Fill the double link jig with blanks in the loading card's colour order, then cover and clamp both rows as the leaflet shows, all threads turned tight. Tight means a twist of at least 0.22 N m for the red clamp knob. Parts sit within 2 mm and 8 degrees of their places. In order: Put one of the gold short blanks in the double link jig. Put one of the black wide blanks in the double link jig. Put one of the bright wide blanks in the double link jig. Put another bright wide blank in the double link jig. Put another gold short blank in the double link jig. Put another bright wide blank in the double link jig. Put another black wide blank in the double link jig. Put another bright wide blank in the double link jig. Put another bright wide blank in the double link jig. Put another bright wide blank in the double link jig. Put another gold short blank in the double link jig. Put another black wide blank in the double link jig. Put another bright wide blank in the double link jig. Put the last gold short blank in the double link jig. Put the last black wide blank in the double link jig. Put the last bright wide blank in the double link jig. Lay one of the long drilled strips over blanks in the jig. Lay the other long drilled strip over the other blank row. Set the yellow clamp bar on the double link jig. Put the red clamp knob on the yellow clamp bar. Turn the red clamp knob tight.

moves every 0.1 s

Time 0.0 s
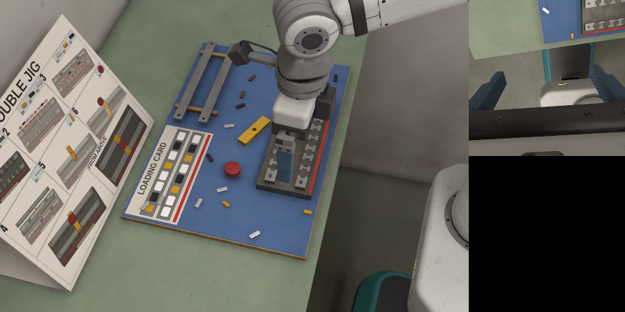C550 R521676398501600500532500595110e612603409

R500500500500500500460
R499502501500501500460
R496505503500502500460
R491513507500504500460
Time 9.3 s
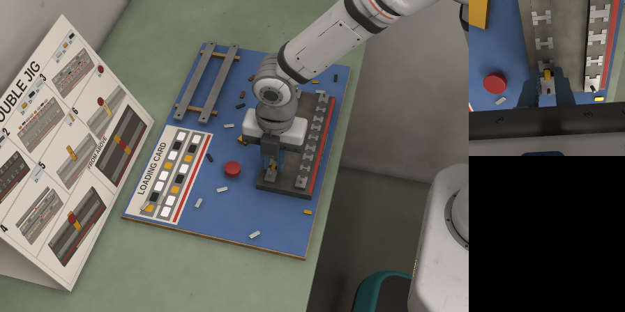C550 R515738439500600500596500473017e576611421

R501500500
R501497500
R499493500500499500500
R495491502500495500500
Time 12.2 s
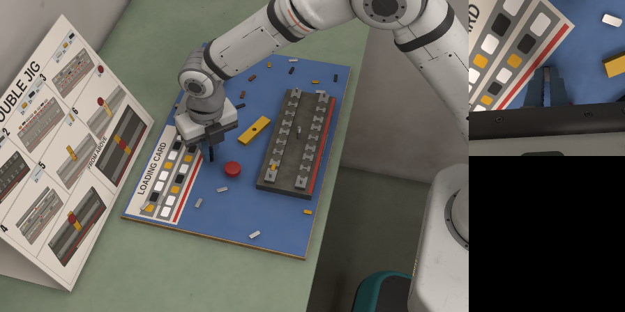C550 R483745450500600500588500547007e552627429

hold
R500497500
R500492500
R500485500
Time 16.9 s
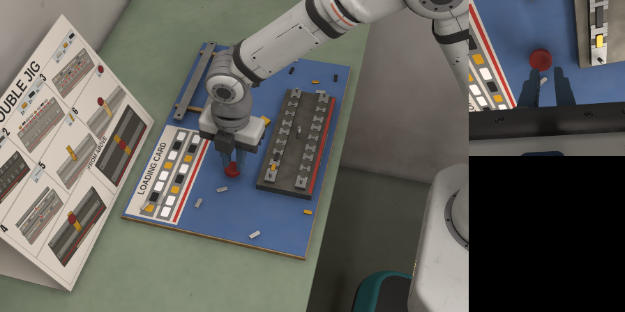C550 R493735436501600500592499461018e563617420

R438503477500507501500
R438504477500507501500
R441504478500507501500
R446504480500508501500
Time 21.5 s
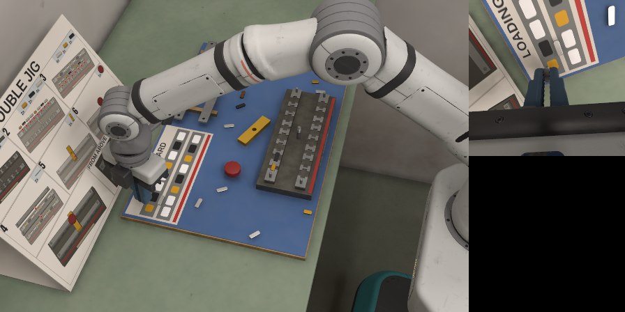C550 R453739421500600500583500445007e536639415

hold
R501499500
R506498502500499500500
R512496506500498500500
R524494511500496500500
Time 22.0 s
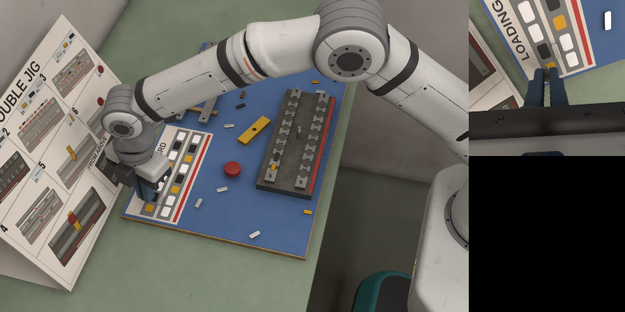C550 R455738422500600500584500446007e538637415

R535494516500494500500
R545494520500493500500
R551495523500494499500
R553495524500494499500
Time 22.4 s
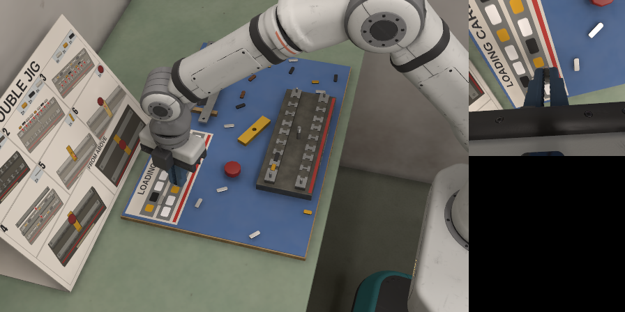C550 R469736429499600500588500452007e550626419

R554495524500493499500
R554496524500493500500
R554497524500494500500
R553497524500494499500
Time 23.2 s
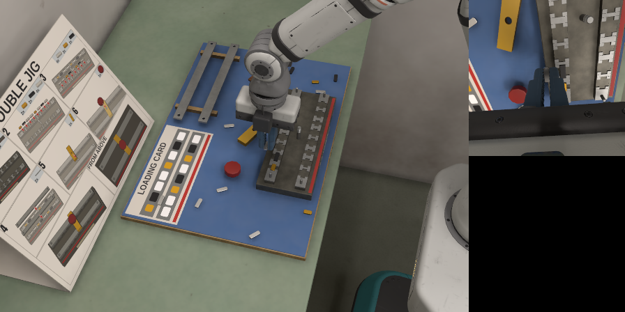C550 R514734449500600500596500470007e577611424

R518504508
R508507504501498500500
R503509502
R500508500
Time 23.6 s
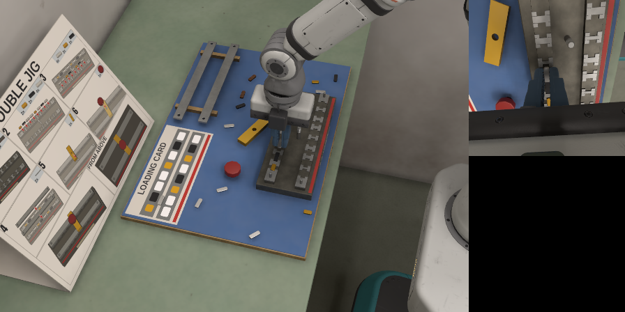C550 R519737452500600500596500473007e578611425

R500506500
R500503500
R500502500
hold
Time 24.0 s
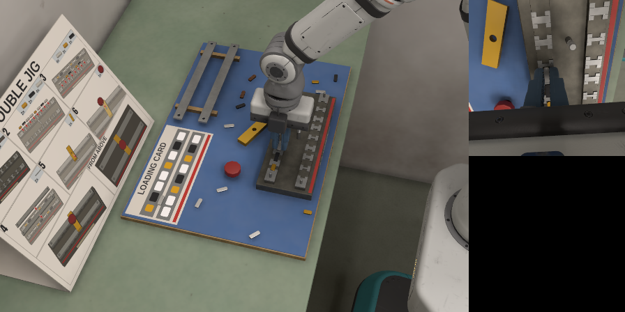C550 R519738452500600500596500473007e577611426

hold
R500501500500500500511
hold
hold
hold
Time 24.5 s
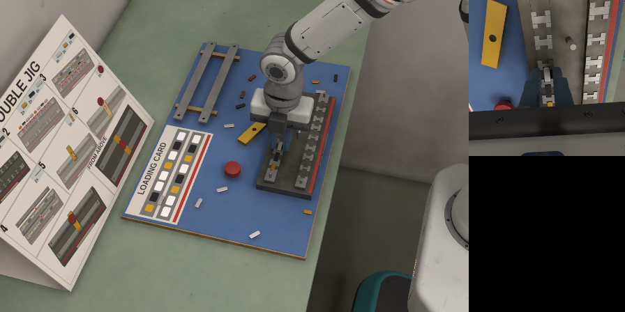C550 R518738452500600500596500473017e577611426

R501500500
R501497500
R499493499
R494491497
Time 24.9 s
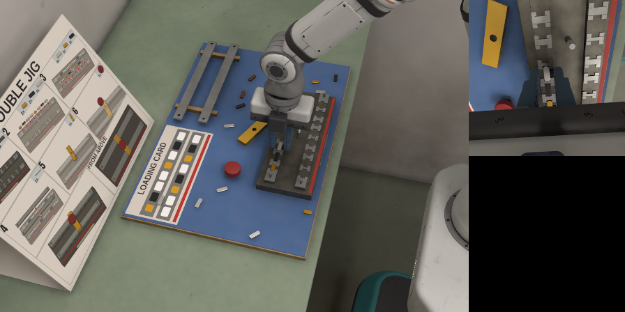C550 R519737451500600500596500473018e578611425

R487492494
R475495489
R463498483
R452500478
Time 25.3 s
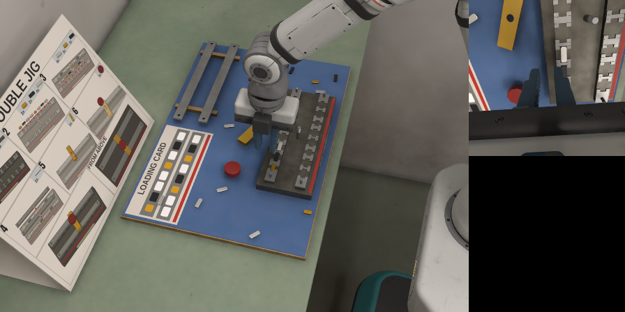C550 R509735447500600501596500473018e573612424

R446501475
R444501474
R444502474
R444503474
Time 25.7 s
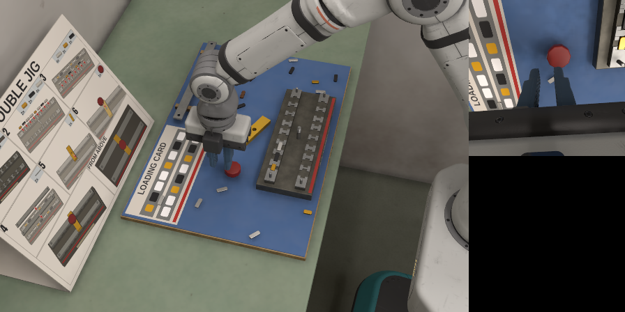C550 R487735436500600501596500473018e559620421

R444504475
R449505477
R456505480
R469505485
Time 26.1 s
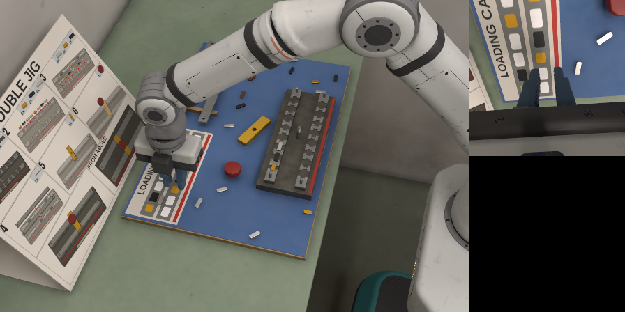C550 R466737427501600501596500473018e545630417

R481504491
R492502496
R497500499
hold
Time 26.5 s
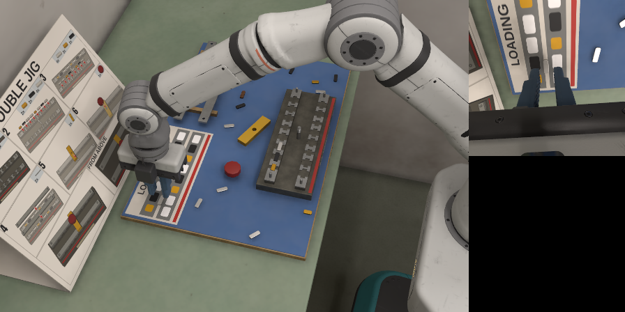C550 R461739424500600501596500473018e541634416

hold
R500508500499500500500
R500516499
R500517500
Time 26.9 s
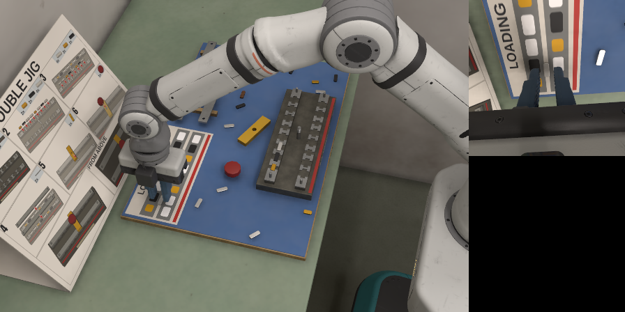C550 R460743424500600500596500473018e540635417

R500511500
R500505500
R500503500
hold
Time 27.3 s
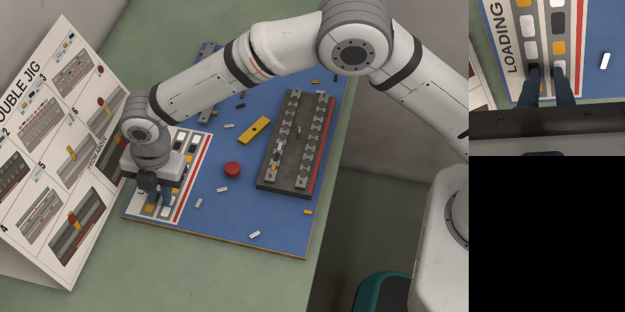C550 R460745424500600500596500473018e539636417

R501500500500500500482
hold
hold
R500500500
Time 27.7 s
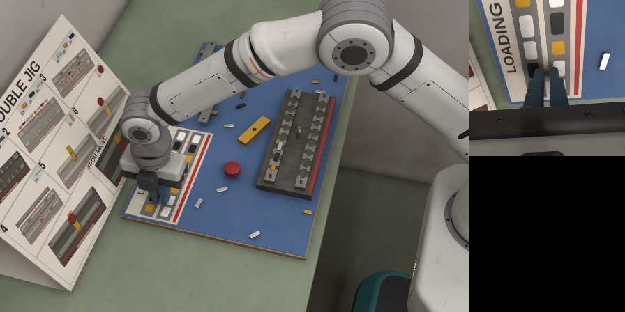C550 R460745424500600500596500473007e539636417

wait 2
R500498500
R500495500
R500489500
R500483500
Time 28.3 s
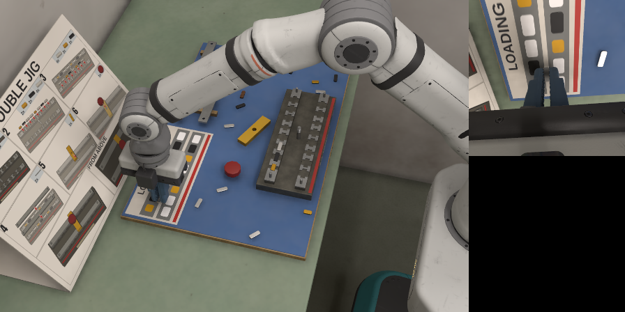C550 R460742424500600500596500473007e540636417

R500484500
R501491500
R500497500
hold
hold
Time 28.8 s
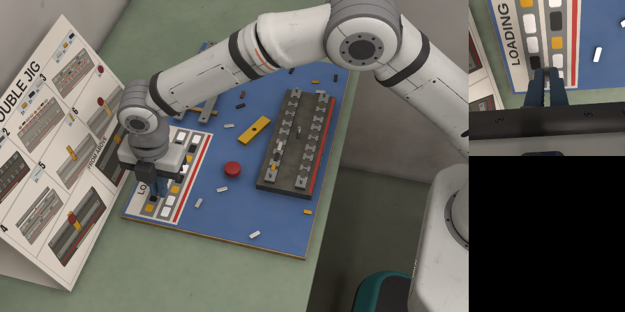C550 R460739424500600500596500473007e541634416

R506498503
R514496507
R527494515
R538494521
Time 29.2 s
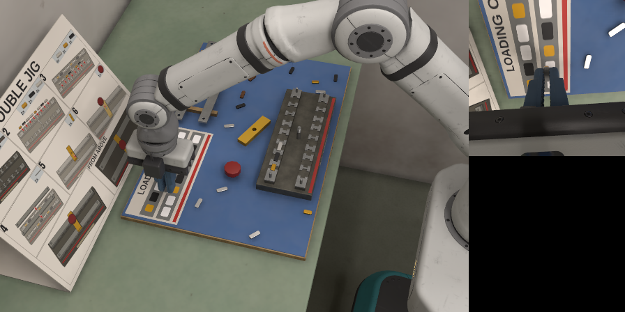C550 R464738426500600500596500473007e545630418

R549494527
R556494531
R559494533
R559495532
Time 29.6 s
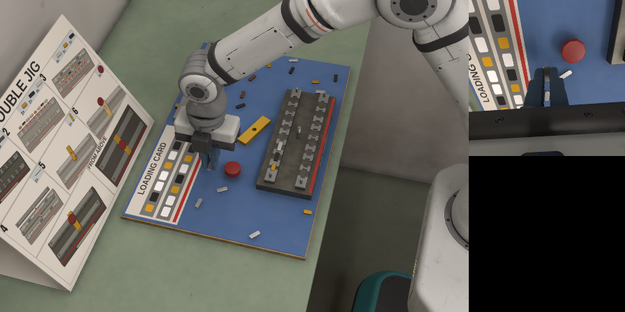C550 R487735439499600499596500473007e560620422

R559496532
R558497532
R553499530
R545500525501500499500
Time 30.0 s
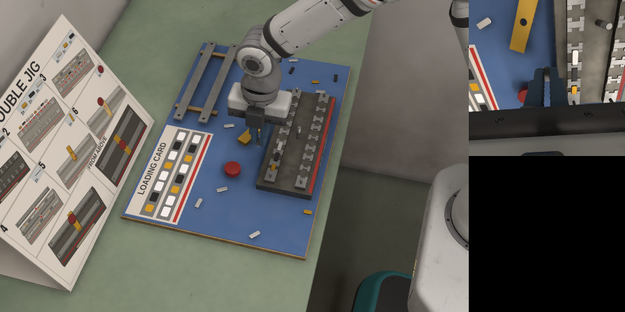C550 R511734452499600499596500473007e574612426

R532502518
R520504512
R509507506
R503509502
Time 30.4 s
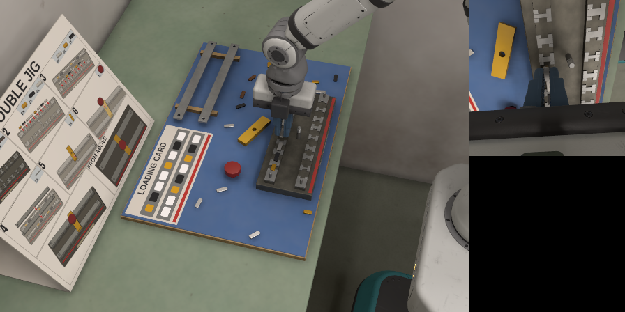C550 R520736458500600500596500473007e579611428

R500508500
R500505500
R500503500
R500502500
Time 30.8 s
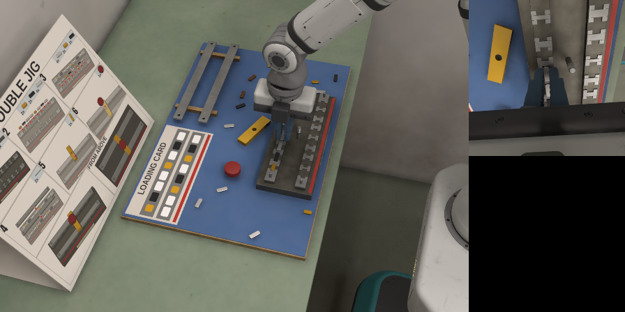C550 R520738458500600500596500473007e577612428

hold
hold
R500501500500500500511
hold
hold
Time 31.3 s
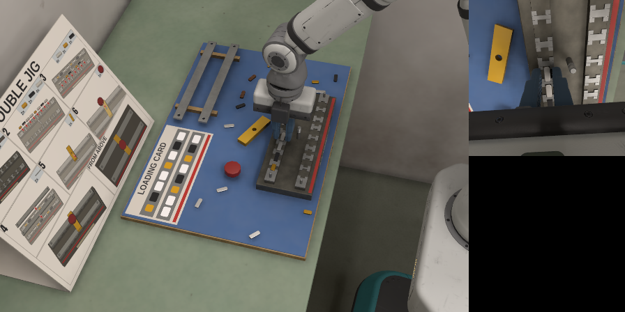C550 R520738458500600500596500473017e577612429

hold
R501499500
R501495500
R500492503500499500500
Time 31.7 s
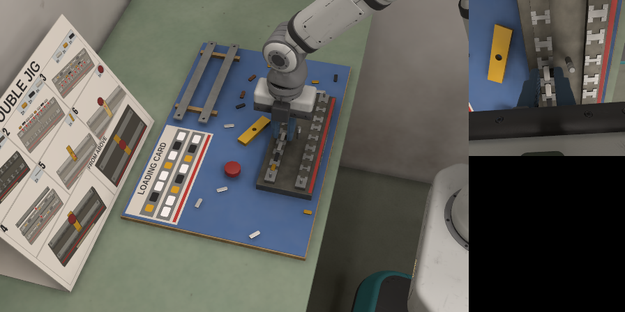C550 R520737458500600500596500473018e577611428

R499491509500498500500
R498493520500497500500
R497495533500495500500
R496498545500493500500
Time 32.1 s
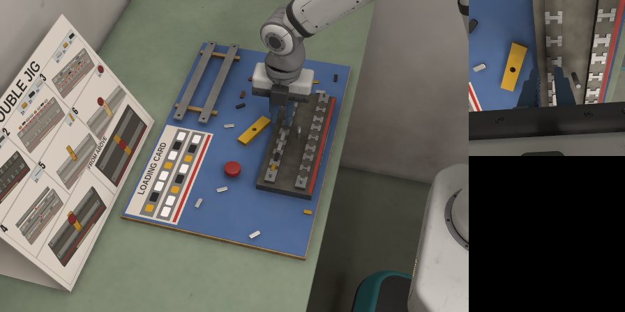C550 R520735466500600500597500478018e578612431

R496500553500493500500
R496500558501493500500
R496501559501493500500
R495503559501492500500
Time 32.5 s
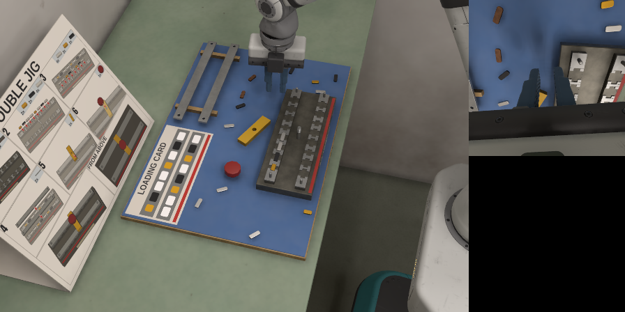C550 R517735491500600500599500489018e573617443

R495505559500493500500
R496505556500493500500
R497505551501493500500
R497505540501493500500
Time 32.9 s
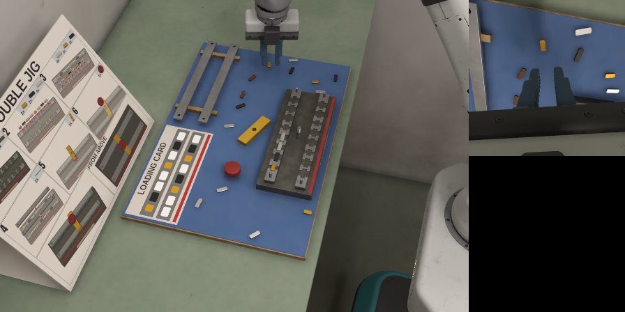C550 R516737514500600499600500500018e569626456

R498505526501495500500
R499504514
hold
R500500501
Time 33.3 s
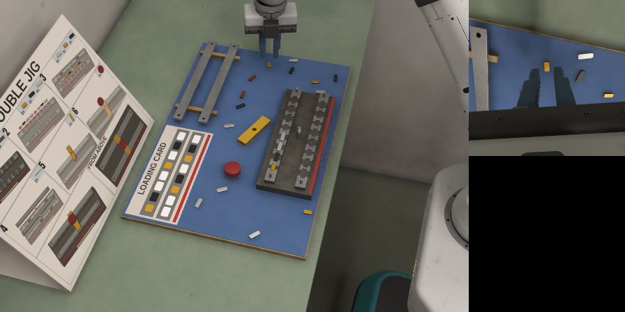C550 R515739519500600500600500503018e568630460

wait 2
R500501500
R500503500
R500506500500501500500
R500506500500502500500
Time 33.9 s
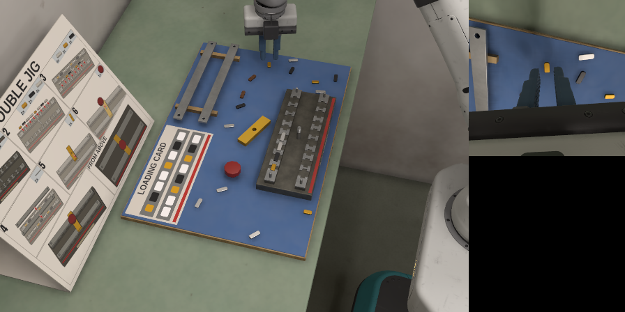C550 R515740519500600500600500502018e567630461

R500506500
R500506500500501500500
R500506499500502500500
R500506500
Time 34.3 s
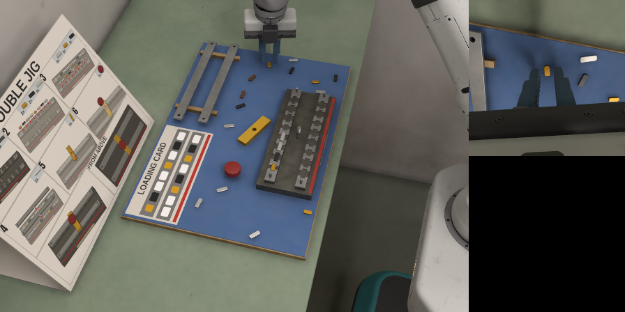C550 R515742519500600500600500500018e567631461

R500506500500502500500
R500506500
R500505500500501500500
R500503500
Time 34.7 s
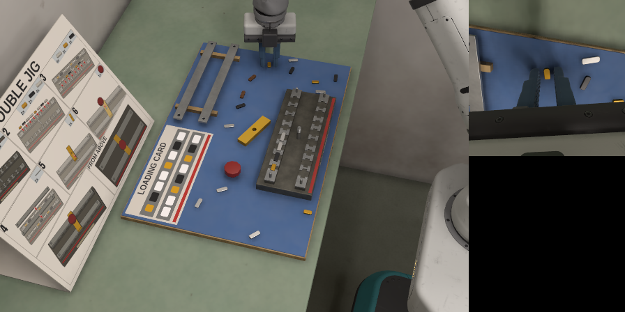C550 R515745519500600500600500498018e566632462

R500502500
R500502500
R500502500
R500500500
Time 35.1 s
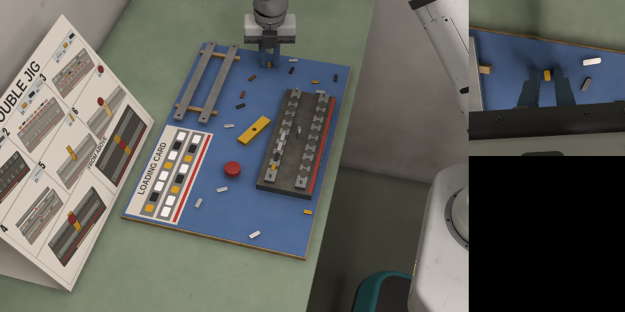C550 R515746519500600500600500498018e566633463

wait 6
R500499500
R500498500500500500482
hold
hold
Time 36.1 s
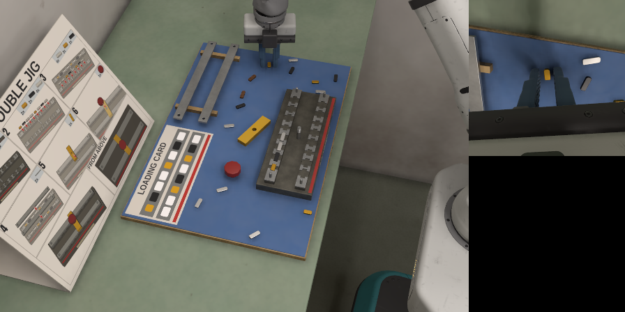C550 R515745519500600500600500498012e566632462

hold
hold
hold
hold
R500496500
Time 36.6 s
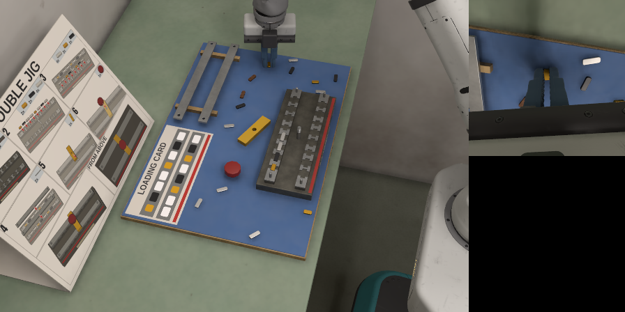C550 R515745519500600500600500498007e566632462

R500492500
R500486500
R501483500
R501487500
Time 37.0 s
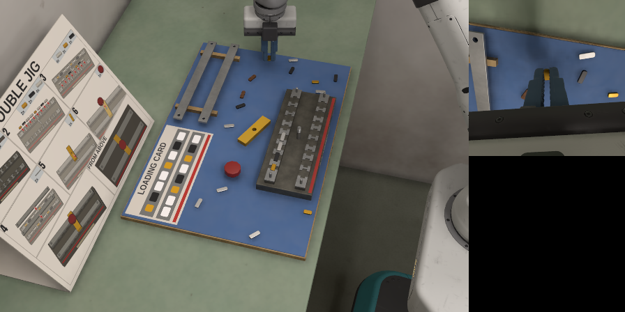C550 R515739519500600500600500498007e567630461

hold
hold
hold
R501497493500502500500
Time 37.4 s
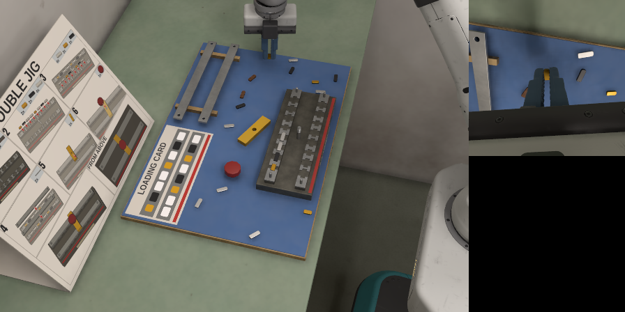C550 R515739519500600500600500498007e567630461

R502495484500503500500
R503493469500505501500
R505493457500506500500
R507493445500507500500
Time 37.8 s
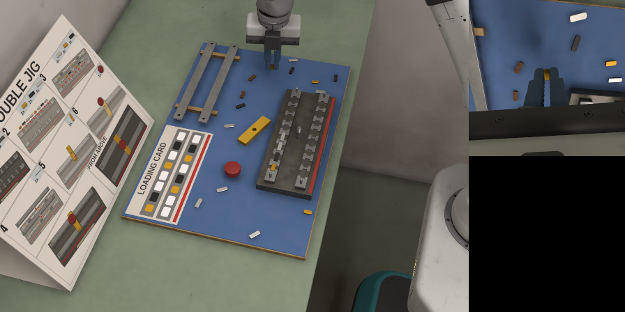C550 R516737508500600500600500491007e570624453

R508493437500507500500
R508494433499507500500
R508496434499507500500
R507498441499507500500
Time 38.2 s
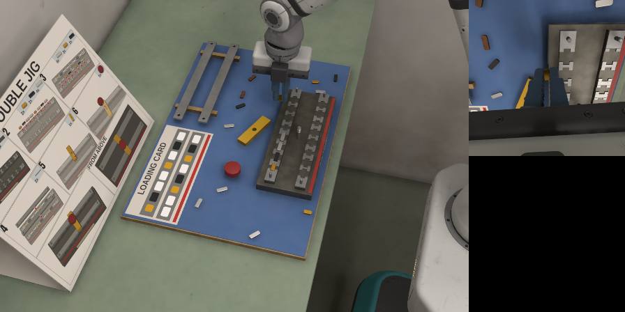C550 R520734478500600501598500480007e576615438

R506499449499506500500
R504501463499505500500
R503504477499504500500
R501507490
